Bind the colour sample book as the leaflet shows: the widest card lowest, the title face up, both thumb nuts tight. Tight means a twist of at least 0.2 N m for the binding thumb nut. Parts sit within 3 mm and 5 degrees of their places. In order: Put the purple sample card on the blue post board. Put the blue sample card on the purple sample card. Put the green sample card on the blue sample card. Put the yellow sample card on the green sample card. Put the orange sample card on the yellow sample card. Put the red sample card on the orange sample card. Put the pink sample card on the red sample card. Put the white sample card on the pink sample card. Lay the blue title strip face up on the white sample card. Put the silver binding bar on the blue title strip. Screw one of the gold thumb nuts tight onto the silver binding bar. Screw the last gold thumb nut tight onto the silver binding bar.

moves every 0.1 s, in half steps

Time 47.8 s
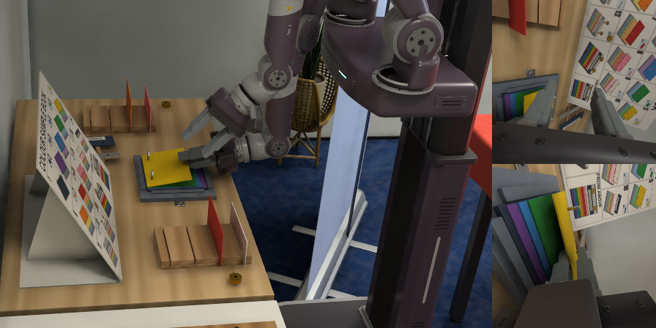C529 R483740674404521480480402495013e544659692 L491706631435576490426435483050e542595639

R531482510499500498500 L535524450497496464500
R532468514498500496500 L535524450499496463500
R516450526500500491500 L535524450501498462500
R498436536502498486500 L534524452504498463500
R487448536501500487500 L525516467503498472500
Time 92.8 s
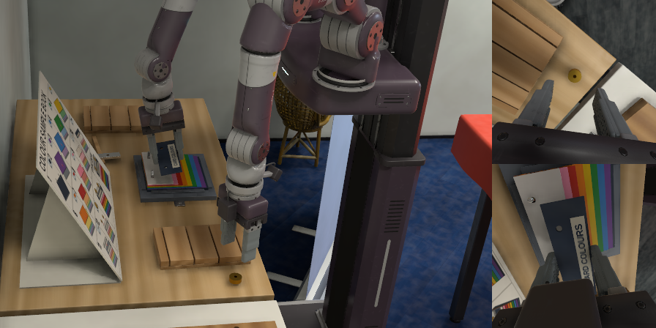C529 R476732662518598504596481520047e494616685 L517731575500600500562500421056e525605586

R466520532499500503500
R464520533
R473518527
R481514517499498503500
R493510510
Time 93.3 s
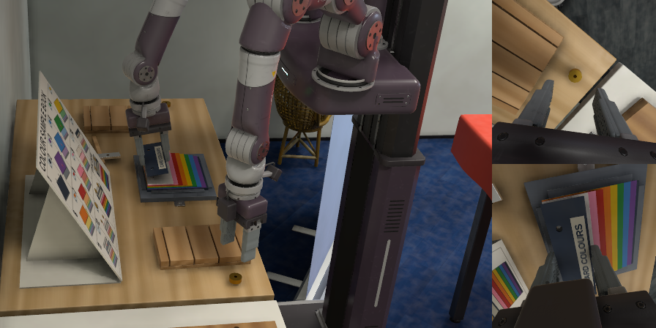C529 R468738669517598504596483521047e489622689 L516731576500600500562500421056e525605586

R500506504501500502500
R505502502
R505500502
R506500504
R506500504
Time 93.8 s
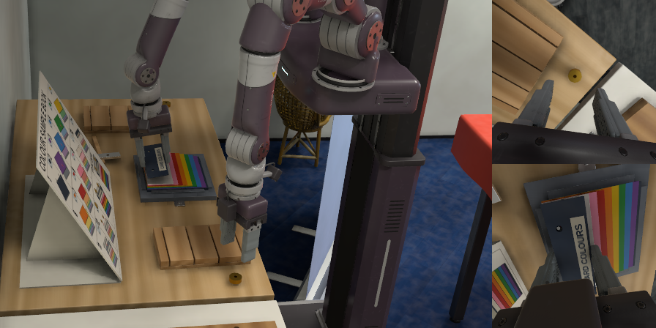C529 R469738669516599504596484521047e489622689 L516731575500600500562500421056e525605586

R506502504498500505500
R505504502498500510500
R503506503498500514500
R501508502496500517500
R501510502498500514500
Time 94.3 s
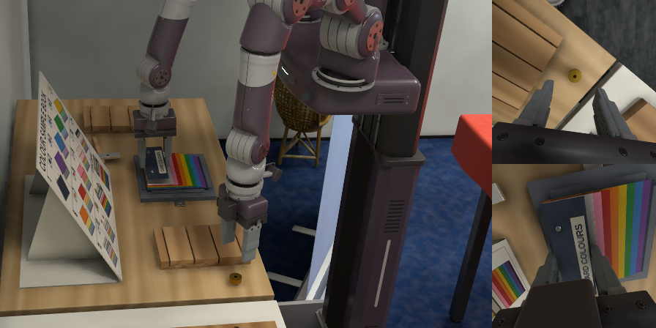C529 R469740669504600501598496521047e491620689 L516731576500600500562500421056e525605586

R501512502499500512500
R501508502
R501500502499500503500
R501498502
hold
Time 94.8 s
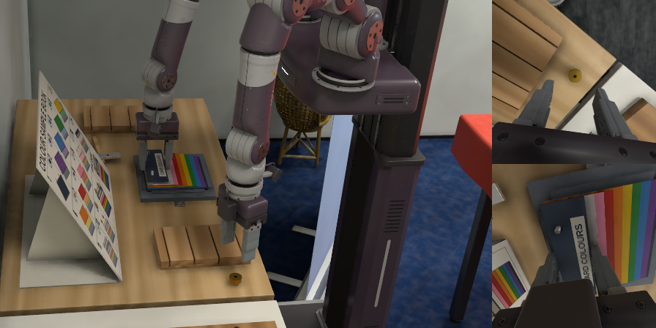C529 R468742669499600501598500521047e492621688 L516731576500600500562500421056e525605586

R503498501500500500514 L501500502500498500494
R503498501500500500509 L501516502500496500500
R501496502 L503534501500494500493
R499478503 L504548500500492500500
R497458503498494501503 L503556501498492501497
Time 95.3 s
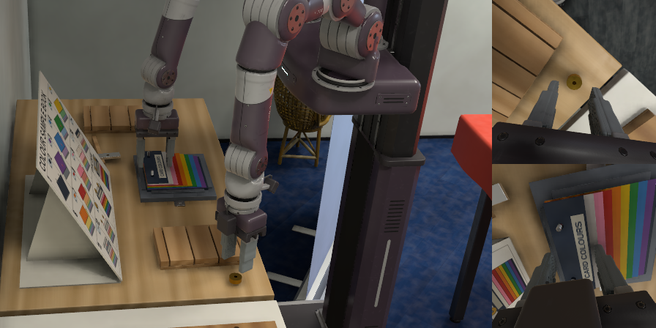C529 R468739669499600501598501521057e492619688 L517740575500600501566500425040e524612584

R489450509500480500500 L503550501498494501500
R474452516500462500500 L503540503
R458468525502440499500 L501526502498498501500
R445486529502422499500 L501514502498498501460
R439496531502414499500e481508511 L502504504e502508505
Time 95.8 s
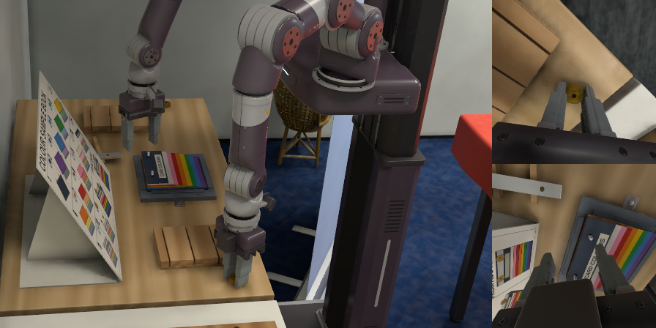C529 R457730674500600500573500568059e489613694 L517748575500600500568500427024e522622582

R439496531500412500500e472518525 Le503506507
R439496531500412500500
R439496529501412502500
R441498530501412502500
R445498529501418502500
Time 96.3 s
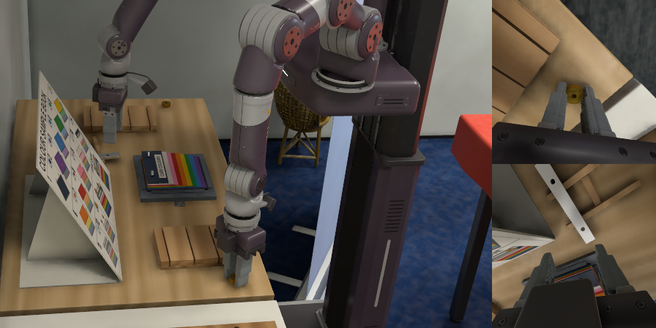C529 R441730682500600500498500600059e481618701 L517748575500600500568500427023e523622583

R456498524501432502500
R469496518501452502500
R482498510501474502500
hold
hold
hold
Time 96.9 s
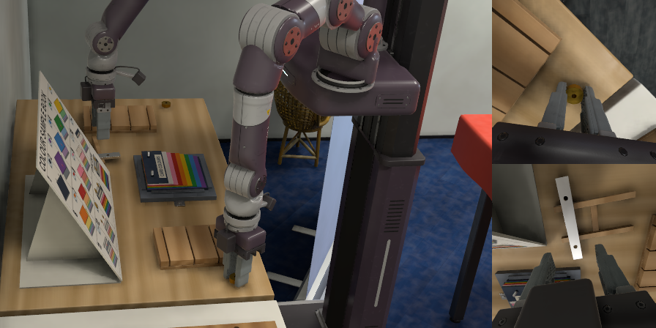C529 R434730685500600500468500595059e478621704 L517748575500600500568500427023e523622583

R498516501500500500493
R491534500500500500482
R486548498
R485556496500502500497
R490552498
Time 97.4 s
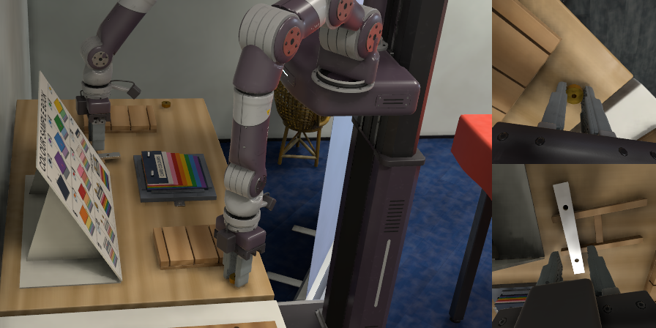C529 R432740684500600500468500595038e476633703 L517748575500600500568500427023e523622583

R496540500
R498528501
R501518502
hold
hold
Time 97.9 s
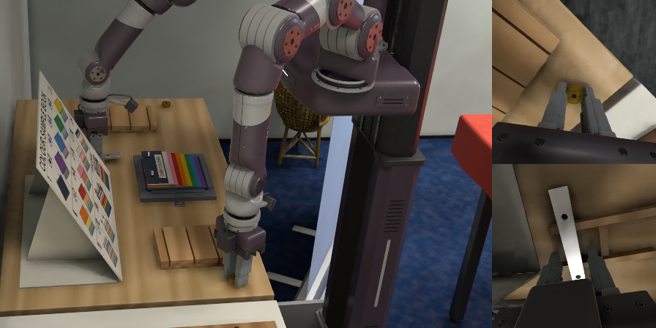C529 R431748684500600500468500595038e476640703 L517748575500600500568500427023e523622583

R501500502500500500462
hold
hold
hold
hold
hold
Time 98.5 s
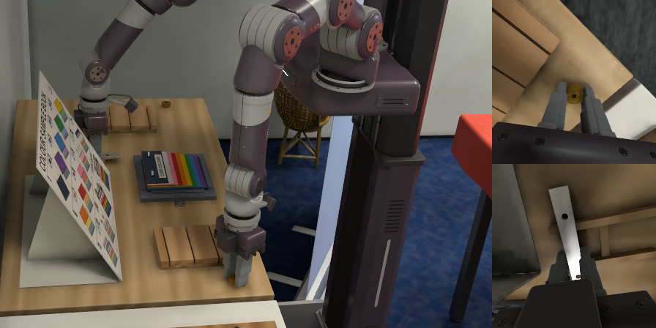C529 R431747684500600500468500595019e476640703 L517748575500600500568500427023e523622583

R501482502 L501486502500502500500
R503462503500498500500 L499468503
R512442503498492501500 L495446509500496500500
R527436508499484498500 L490434517502490499500
R552444514500468496500 L472440532501480497500e484448542
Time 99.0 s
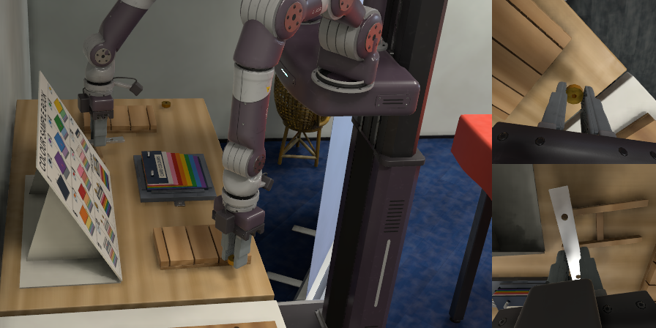C529 R435735684500600500459500591019e477628703 L514736577500600500572500430023e523612586

R576458519501452493500 L452454550499470498500
R593470523500442491500 L439470564500460500500
R602476523500436489500 L433480571500452500500
R606478523498432490500 L433484571500446500500
R606478523498432490500 L433484567501440502500
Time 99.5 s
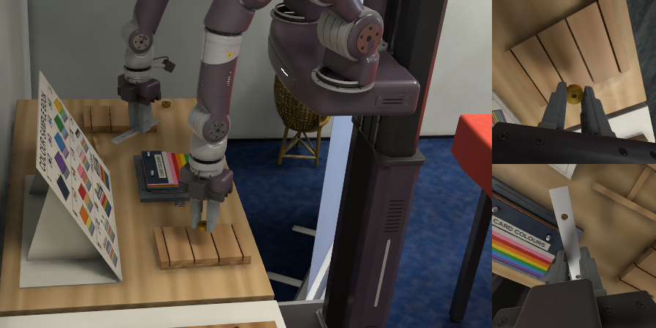C529 R460728690507600500416506554019e485610704 L497730595501600500594499467023e512605603

R598482520497430488500 L443486560501428502500
R582490508497430488500 L455488551500420500500
R546506486495430489500 L462490538500416500500
R509520466493434490500 L472492530500414500500
R489526459494446492500 L474494525498410501500
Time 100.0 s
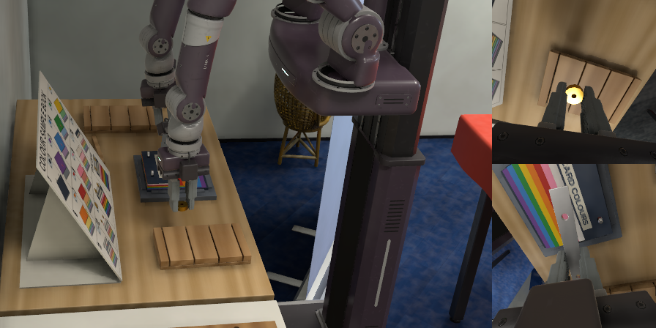C529 R473729687516599503402516493019e490608701 L486727606501600500590499544023e505604614

R481522462496462495500 L477494523498412501500
R489512479497480499500 L483494521498414501500
L487494519498412501500
R503498503498498501500 L487494519500414500500
L488494516500420500500
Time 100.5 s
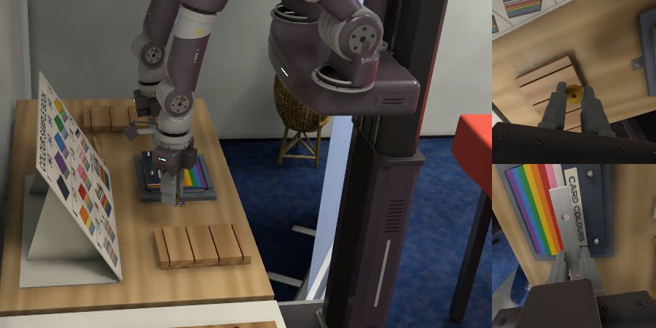C529 R471732683517599504404517479019e489613697 L481726611501600500528499596023e503603619

L488496512498434501500
L493498510498452501500
L498498505500474500500
hold
hold
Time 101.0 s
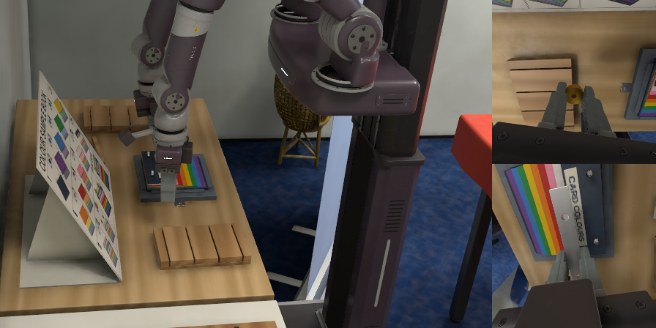C529 R471732683517599504404517479019e489613697 L479726613501600500498500600023e502603620

R492504486
R484510470
R480516461500502500500
R479518457
R483516466
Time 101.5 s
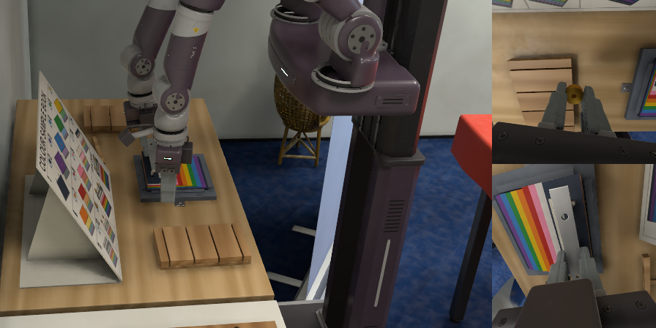C529 R466736673517598504404518480019e487619693 L479726613501600500499500600023e502603620

R491512480
R497508493
R502504499
R503500501
R505500502
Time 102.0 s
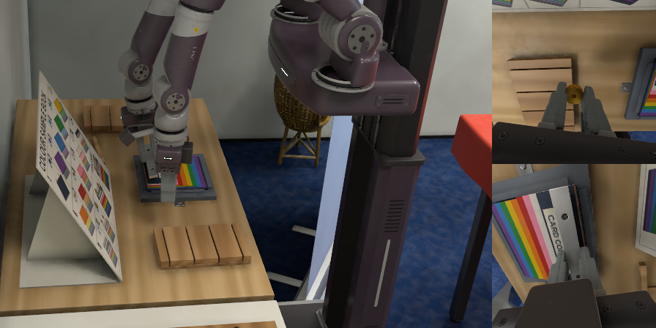C529 R465738672517598504404517480019e487623692 L479726613501600500499500600023e502603620

R506500504
hold
R506500504498500505500
R505502502498500510500
R503504503498500514500
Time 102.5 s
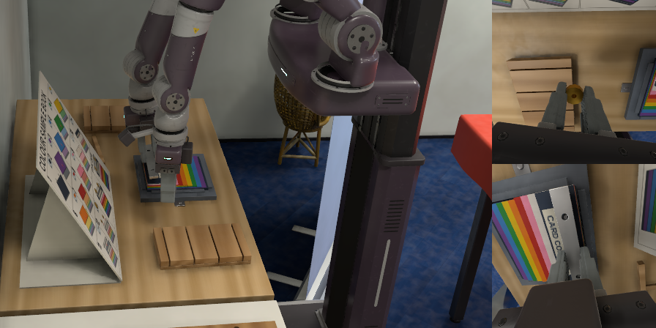C529 R465738672511599503403511480019e488621691 L479726613501600500499500600023e502603620

R503506501496500517500
R501510502498500514500
R501512502499500512500
hold
R503500501499500503500
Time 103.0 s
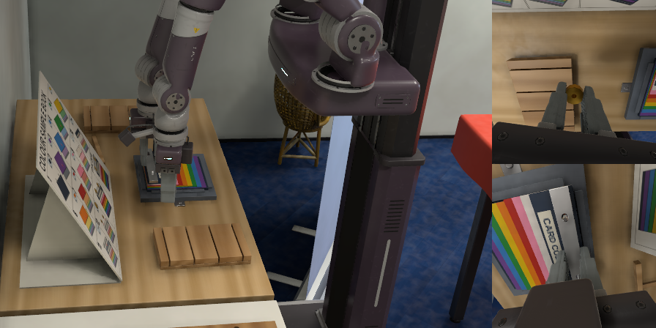C529 R465741672500600501402500480019e490621691 L479726613501600500499500600023e502603620

hold
hold
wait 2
R501498502500500500515
R501498502500500500511
hold
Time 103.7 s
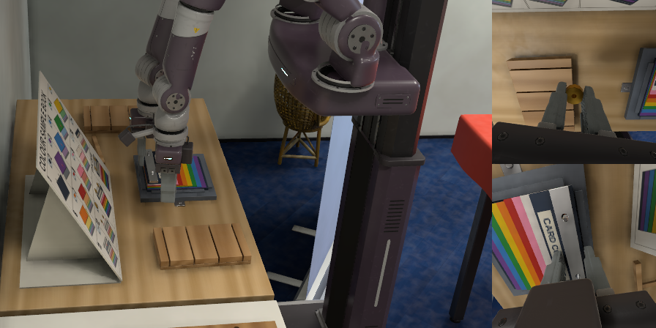C529 R465741672500600501402500480030e491621690 L479726613501600500499500600023e502603620

hold
R503492503
R502472504
R502454510500502500500
R501444528500506500500
R499446548500512500500
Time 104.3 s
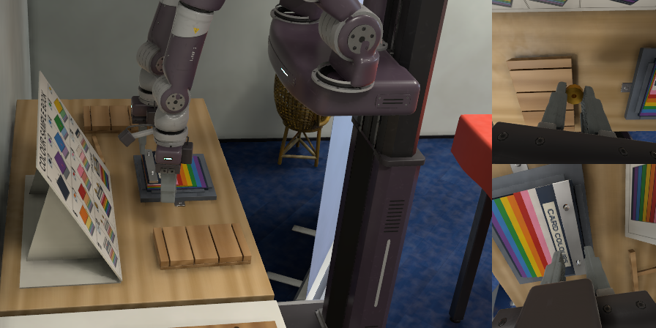C529 R466732674500600501402500482030e492613693 L479726613501600500499500600023e502603620

R498454571500518500500
R500466590500522500500 L500496504
R500472598500526500500 L499496507500502500500
R500474600502528499500 L496498517502514499500
R500472598502530499500 L491500539505532496500
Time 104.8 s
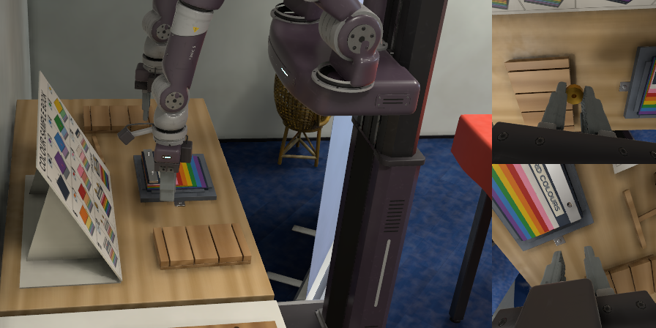C529 R465723697499600500400499503030e491601709 L479726614501600501503499600023e502604621

R500474598502530499500 L483502560508550492500
R499474601502532499500 L476502578511570491500
R499474601502532499500 L470502590516582491500
R500474600500534500500 L471504594518586490500
R500474598502534499500 L470504592518584490500
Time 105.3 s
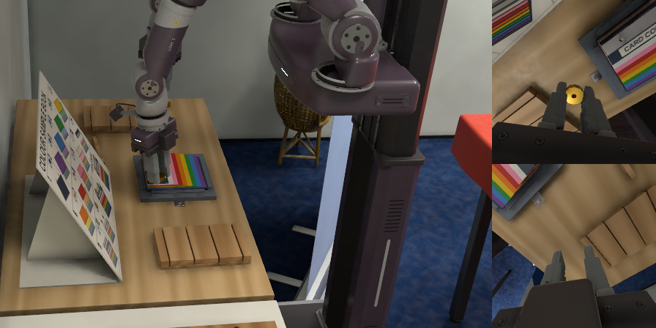C529 R465716721500600499404500530030e492593728 L473727633512599506557489581023e496608635

R499474597502532499500 L473504588518580490500
R501476587502530499500 L475508577518570492500
R502480569503524501500 L483514556513552494500
R500486546503516501500 L490516533509532496500
R502492519502508499500 L497514512
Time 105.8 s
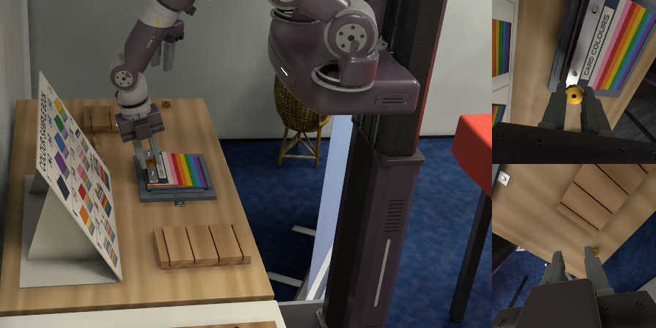C529 R464710745499600499416500555030e495589741 L466730654525597507592474528023e491618646

R502498504 L501512502
L502506499501500502500
R502498499
hold
hold
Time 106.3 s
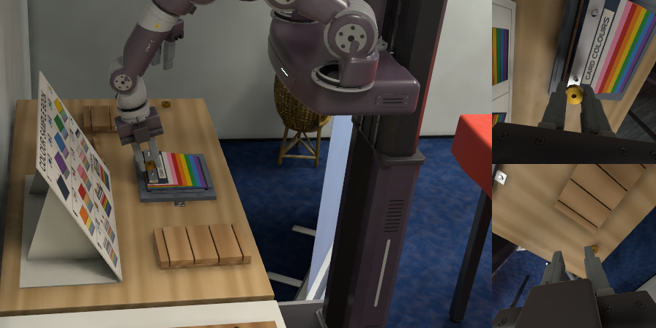C529 R464710745500600500417500556030e495589741 L466732655524597508593474527023e491619647

hold
hold
R501498497 L503498497
hold
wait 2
L502502505
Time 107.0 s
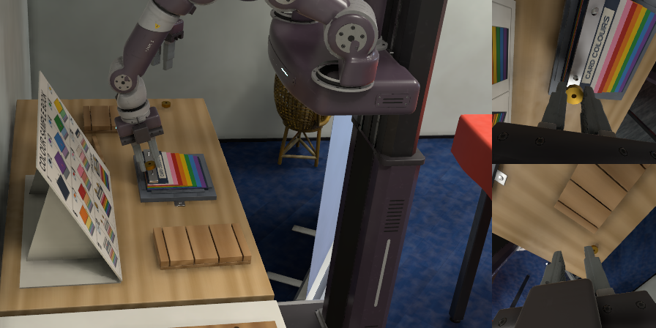C529 R464710745500600500417500555030e494589741 L466732654524597508593474527023e491619647

L501508513499502498500
L502512514
L501510513
L502508505
L503506501
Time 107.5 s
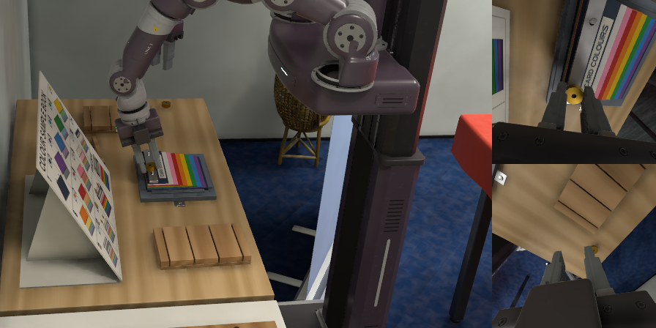C529 R464710745500600500417500555030e494589741 L466735657526596507593473526023e490623649

L504502500
L506500499
L506500499
L507500501
L507500501499500507500
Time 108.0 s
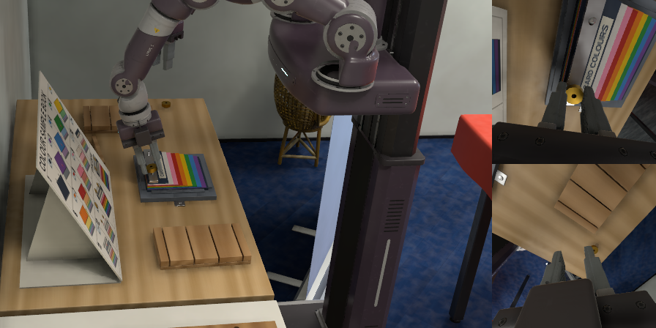C529 R464710745500600500417500555030e494589741 L467736658525597507593474526023e491623649

L509500500496500515500
R504498498 L506500499493500523500
L504502500492500527500
L504502498494500522500
L504500498495500518500
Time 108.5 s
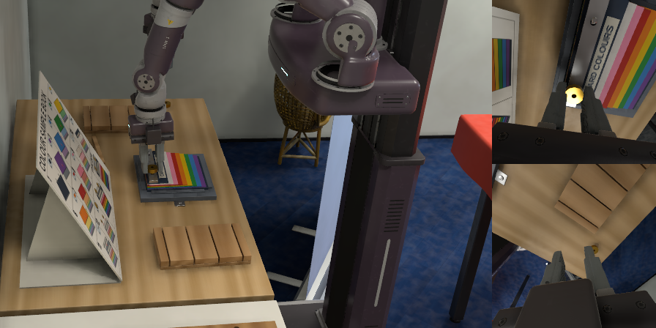C529 R464710745500600500417500555030e494590741 L467736658503600501596497527024e494616652

L502500499498500510500
hold
hold
L502498499500546500500
L502500499500592500500
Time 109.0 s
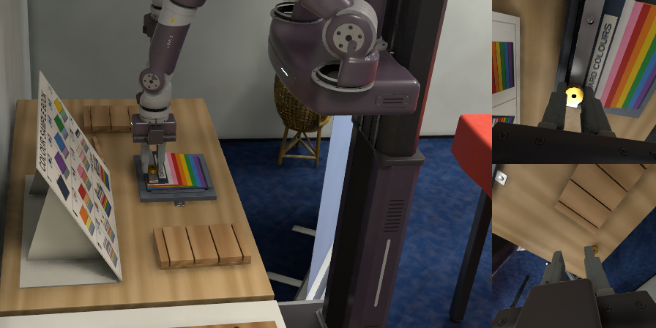C529 R464710745500600500417500555030e494590741 L467736658499600500599501513023e495615653

L502500499500606500500
L502498499500606500500
L502498499500608500500
L502500499500608500500
L502498499500606500500
